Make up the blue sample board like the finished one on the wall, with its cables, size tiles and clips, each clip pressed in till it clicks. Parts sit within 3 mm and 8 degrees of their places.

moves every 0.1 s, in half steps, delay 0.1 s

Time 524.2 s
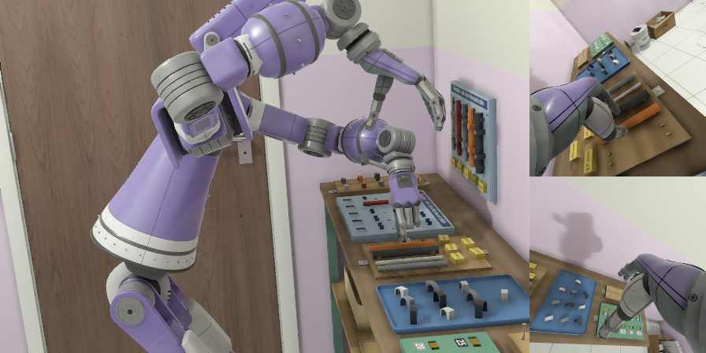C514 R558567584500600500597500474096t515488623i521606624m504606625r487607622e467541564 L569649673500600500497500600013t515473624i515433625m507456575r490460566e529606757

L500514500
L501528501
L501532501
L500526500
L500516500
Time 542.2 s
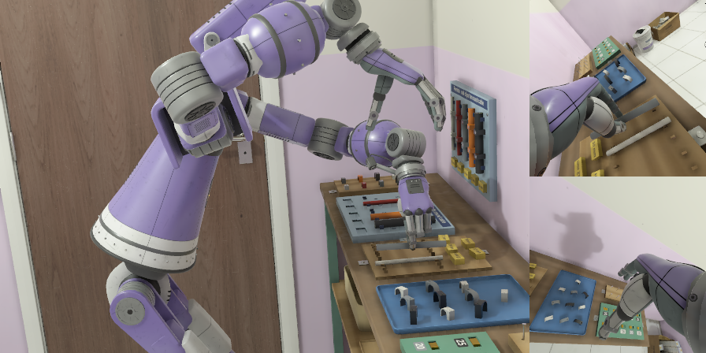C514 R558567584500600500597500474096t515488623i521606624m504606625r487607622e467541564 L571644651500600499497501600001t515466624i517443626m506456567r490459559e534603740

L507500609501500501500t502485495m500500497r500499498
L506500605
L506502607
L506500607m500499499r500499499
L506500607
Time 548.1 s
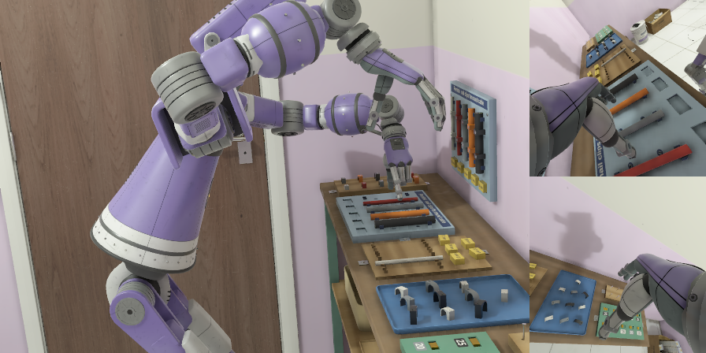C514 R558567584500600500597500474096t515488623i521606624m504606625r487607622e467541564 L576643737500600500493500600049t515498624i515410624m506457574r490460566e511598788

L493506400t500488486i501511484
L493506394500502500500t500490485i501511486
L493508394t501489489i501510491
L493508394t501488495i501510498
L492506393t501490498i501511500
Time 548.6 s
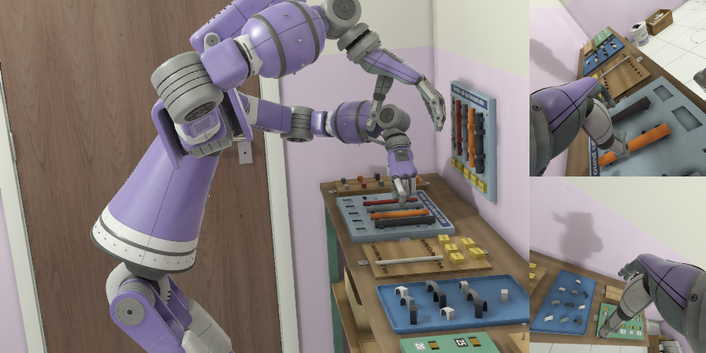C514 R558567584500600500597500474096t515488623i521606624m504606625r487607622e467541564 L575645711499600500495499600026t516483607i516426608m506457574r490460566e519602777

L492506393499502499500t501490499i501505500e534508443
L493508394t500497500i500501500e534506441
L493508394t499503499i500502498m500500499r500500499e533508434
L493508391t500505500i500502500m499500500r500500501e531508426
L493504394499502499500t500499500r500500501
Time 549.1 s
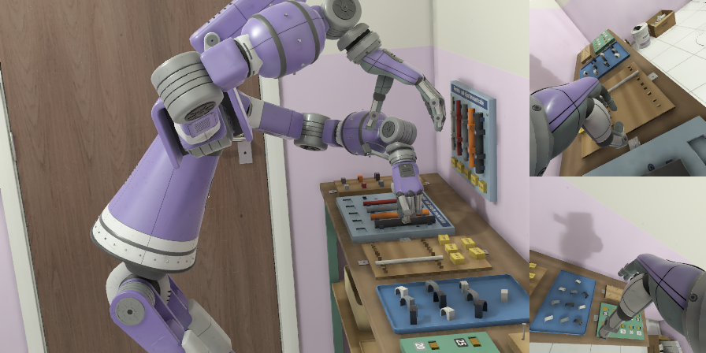C514 R558567584500600500597500474096t515488623i521606624m504606625r487607622e467541564 L573647678500600500495500600015t516476606i517434607m506457574r490460566e529604759

L492508393m500500501r500500501
L493512397t501496500i500501500
L494518409t500499499i500503499r500500499
L496526448t501500500i500501500
L497528477500500500500t500499499i500502499
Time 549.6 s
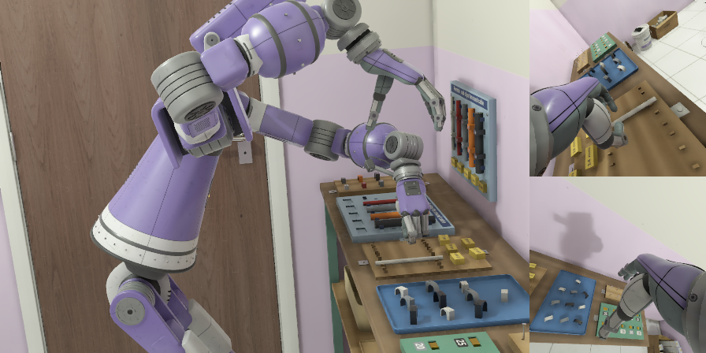C514 R558567584500600500597500474096t515488623i521606624m504606625r487607622e467541564 L571650654500600500497500600011t517473606i518436608m506457574r490460566e533606739

L500518494t501496499i501504499m500500498r500500498
Lt500498500i500499500m500499500r500500501
Lm500500501r500500501
Lt500501501m500500501
L500506500
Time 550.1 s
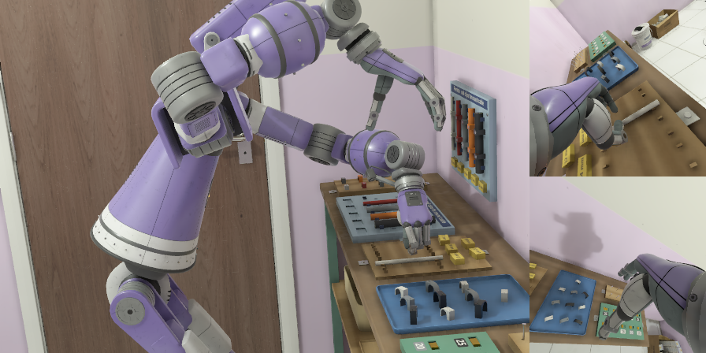C514 R558567584500600500597500474096t515488623i521606624m504606625r487607622e467541564 L571653653500600500496500600009t518470606i518435607m506456574r490460566e532607738

L500518500
L501528501
L500530503
L499526501
hold
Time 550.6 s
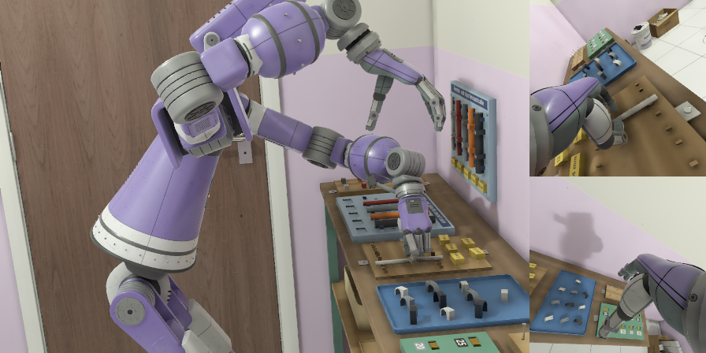C514 R558567584500600500597500474096t515488623i521606624m504606625r487607622e467541564 L571659653500600500496500600010t518471606i518435608m506457574r490460566e531610737

hold
Lt500498500i500501500
Lt500495500i500505500
hold
Li501505500
Li501505500
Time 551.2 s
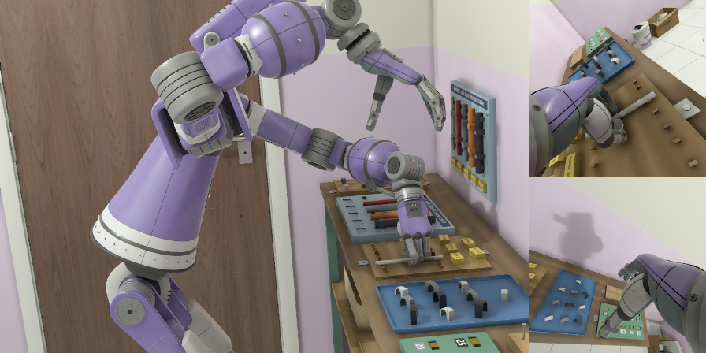C514 R558567584500600500597500474096t515488623i521606624m504606625r487607622e467541564 L571660653500600500496500600004t518467606i518439608m506457574r490460566e531610737

Lt500499500i501505500
Lt500498500i500505500
Lt500497500i500502500
Lt500501500
Lt500499498i500503498m500500499r500500499
Lt500496497i501506497m500500497r500500497
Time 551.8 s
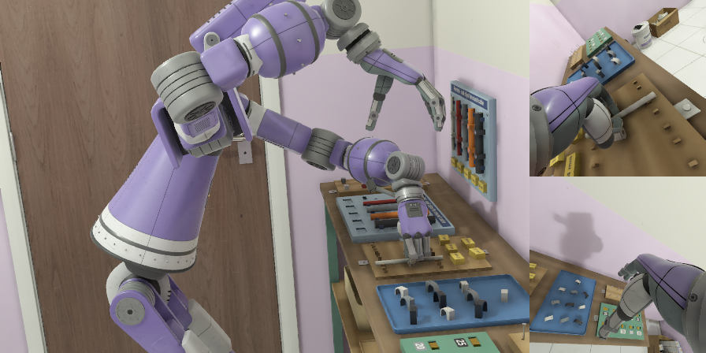C514 R558567584500600500597500474096t515488623i521606624m504606625r487607622e467541564 L571660653500600500496500600000t518465606i519444608m506457574r490460566e531610737

Lt500494496i501507496
Li501506497m500500497r500500497
Lt501494498i501507497m500500497r500500497
Lm500500497
L500488500m500500497r500500497
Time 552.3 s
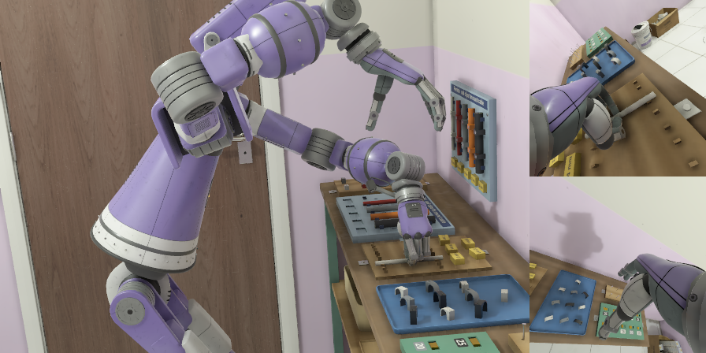C514 R558567584500600500597500474096t515488623i521606624m504606625r487607622e467541564 L571660653500600500496500600000t518464606i519445608m507457569r490460561e531610737

L500472500m500500497r500499497
L500458503e511478511
L501452507m500500497r500499497
L501462538
L503474576
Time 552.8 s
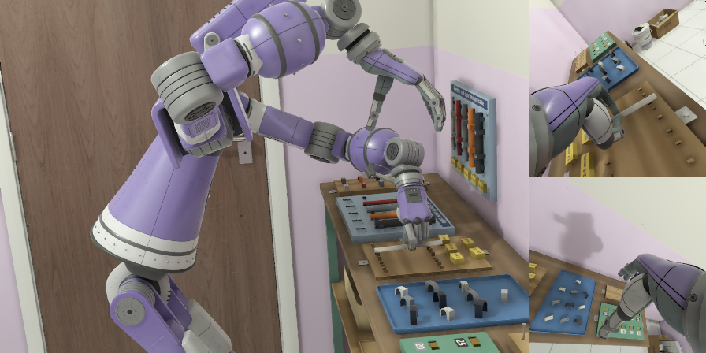C514 R558567584500600500597500474096t515488623i521606624m504606625r487607622e467541564 L571649659500600500496500600000t518464606i519445608m507456565r490458557e533606742

L504486600m500499498r500499499
L504496606
L504500612e472494585
L504500609e470490578
L506500610e467492572
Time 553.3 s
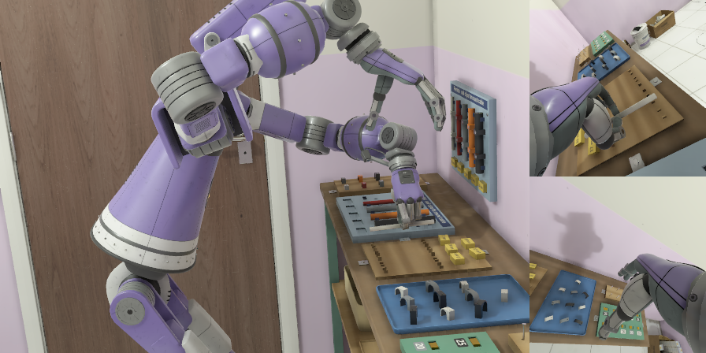C514 R558567584500600500597500474096t515488623i521606624m504606625r487607622e467541564 L572648689500600500496500600000t518464606i519445608m507455563r490457556e526605765

L506502607e466492565
L506502607e463490559
L504500606e463488554
L504500606e465486549
L506500610
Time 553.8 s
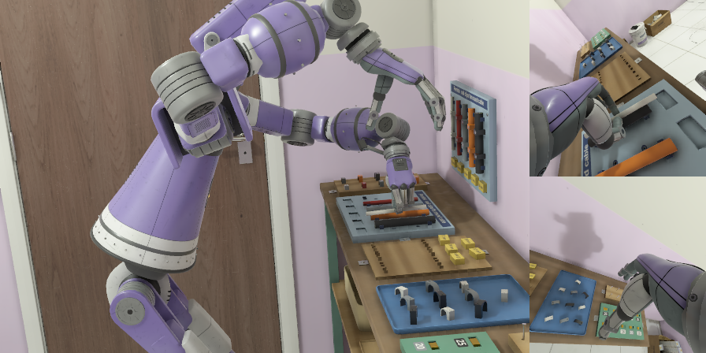C514 R558567584500600500597500474096t515488623i521606624m504606625r487607622e467541564 L573648716500600500496500600000t518464606i519445608m507455563r490457556e515602782

L507500609
L506500607
L504500609
L503502607i502507495
L504502606e486482520
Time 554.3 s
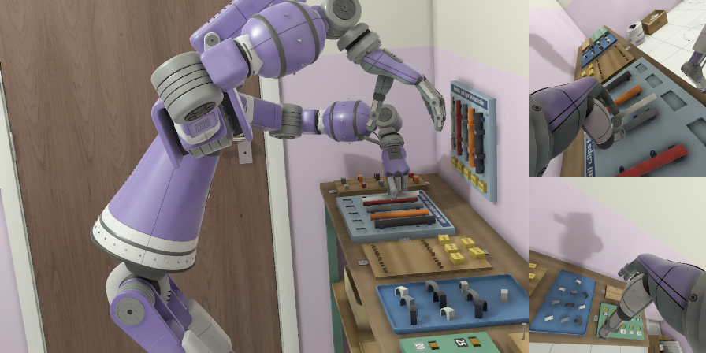C514 R558567584500600500597500474096t515488623i521606624m504606625r487607622e467541564 L575648746500600500496500600000t518464606i519445608m507455563r490457556e507599791

L506500610e490480516
L507500612e497484508
L506504607
L503518574
L501530538
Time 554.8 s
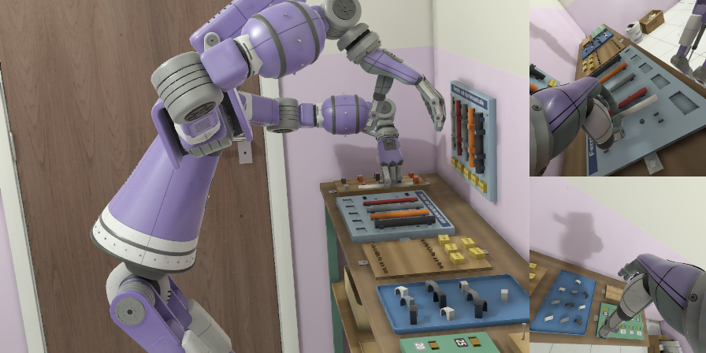C514 R558567584500600500597500474096t515488623i521606624m504606625r487607622e467541564 L576651775500600499496501600000t518464606i520445608m507455563r490457556e507596792

L500526511
hold
hold
hold
L503502500500498500500
L503506500500494500500
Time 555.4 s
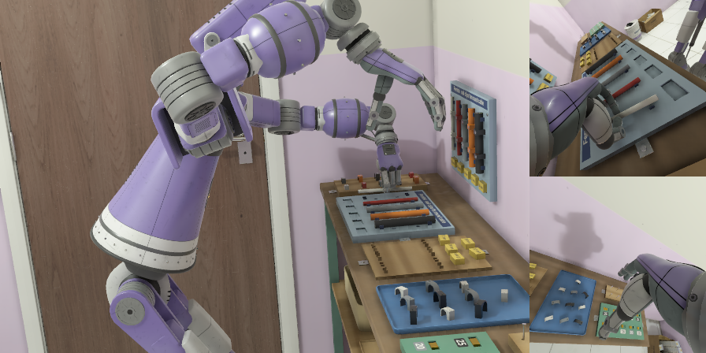C514 R558567584500600500597500474096t515488623i521606624m504606625r487607622e467541564 L576653775500600500496500600000t518464606i520445608m507455563r490457556e508597791

L503510500500488500500
L501512501500486500500
L501516501500490500500
L500516500
L501510499
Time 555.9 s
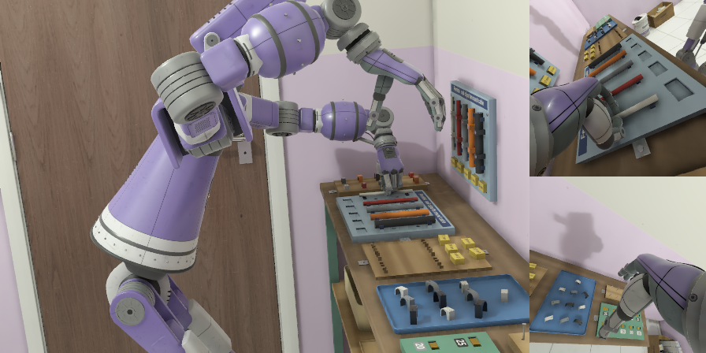C514 R558567584500600500597500474096t515488623i521606624m504606625r487607622e467541564 L576657776500600500487500599000t518464606i520445608m507455563r490457556e506598792

hold
hold
Lt501496499i500505497
Lt500499500i500502499
Lt500501500i500499500
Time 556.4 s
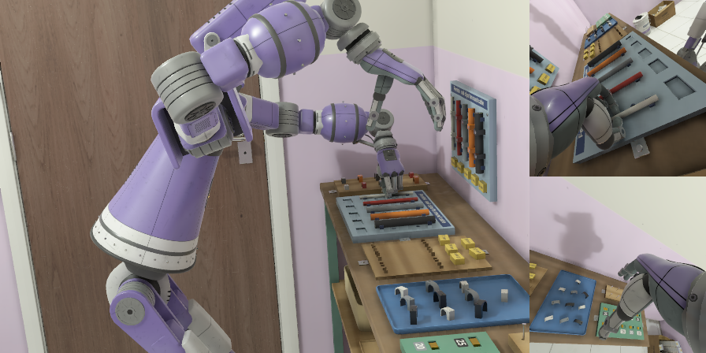C514 R558567584500600500597500474096t515488623i521606624m504606625r487607622e467541564 L577658776500600500487500599000t518465606i520445608m507455563r490457556e506599792

Lt500501500
Lt500502500i500498500
Lt500503500i500498500
Lt500506500i500492500m500500502r500501501
Lt500506501i499492500m500501506r500501505
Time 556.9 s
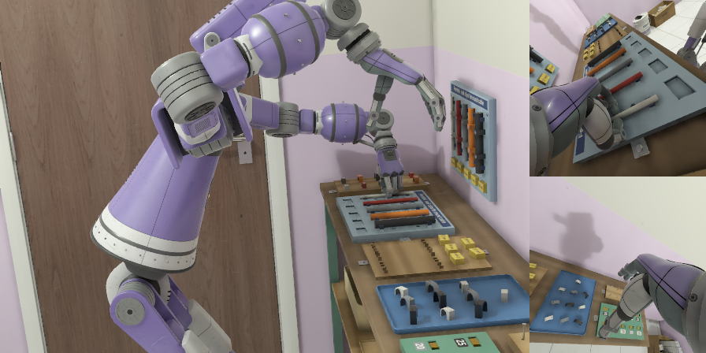C514 R558567584500600500597500474096t515488623i521606624m504606625r487607622e467541564 L577658776500600500487500599005t518469606i520441608m507455563r490458556e506599792

Lt500503500i498493500m500502507r500502506
Li498497500m500501507r500502506
L500498500t500499500m500500505r500501505
L500480500i499500500m500499504
L500460500r500500502
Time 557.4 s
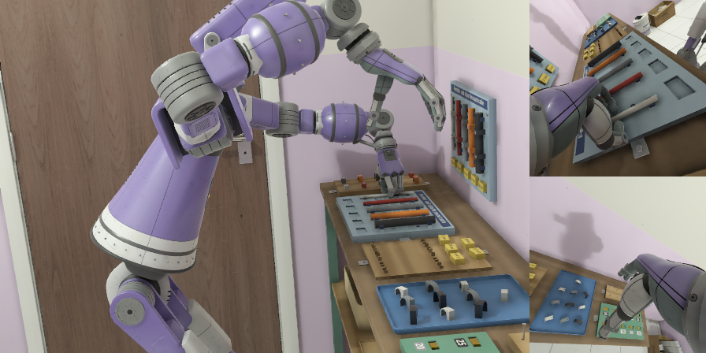C514 R558567584500600500597500474096t515488623i521606624m504606625r487607622e467541564 L577656776500600500487500599010t518471606i518435608m507457573r490460565e506598792

L500452500r500500501
L499456501r500500501
L500472500
hold
L500500500
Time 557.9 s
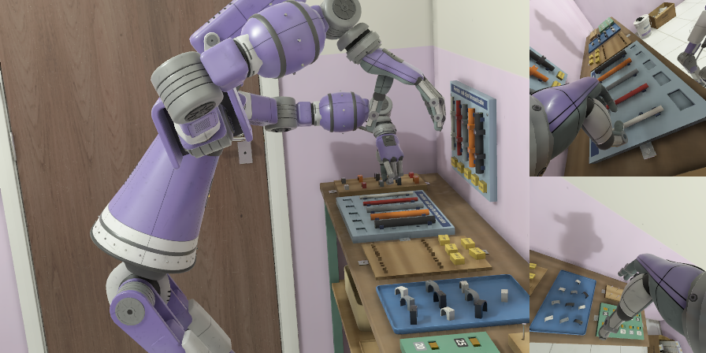C514 R558567584500600500597500474096t515488623i521606624m504606625r487607622e467541564 L577647776500600500487500599010t517471606i517435608m507456574r490460566e505595794

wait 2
Lt500503504i499496506
Lt500513514i497484515
Lt501526518i498469517
Lt499533513i499466509
Lt499528504
